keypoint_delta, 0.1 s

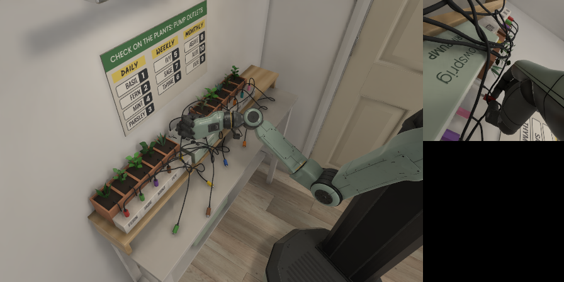R -110 675 758, -80 11 59, -59 -4 -80, 0, tips 22 42 129, 24 67 132, 8 54 76, -14 52 68. Base. Camera 884, 0 72 70, 100 0 0

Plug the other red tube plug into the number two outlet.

R504497506492503489494503488t504521488i505480486m500500500r500500500 B500500500
